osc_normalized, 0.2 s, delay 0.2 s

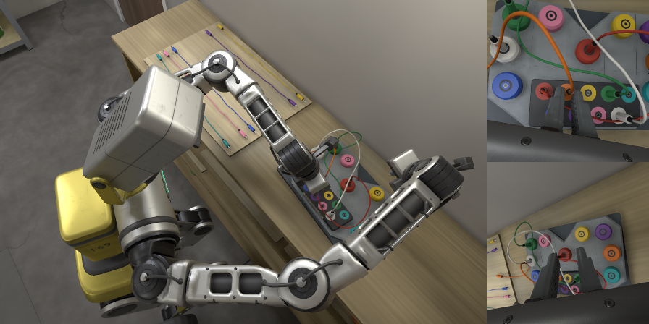R 621 -200 212, 28 40 -87, 21 -91 -35, 24. L 503 -87 75, 48 0 -88, 2 -100 1, 11. Base. Camera 157 -435 928, 17 48 -86, 94 -35 -1

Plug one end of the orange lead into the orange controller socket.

[0.000, 0.000, 0.000, 0.000, 0.000, 0.000, 0.57, 0.000, -0.001, -0.050, 0.003, 0.004, 0.000, 1.00, 0.000, 0.000, 0.000]
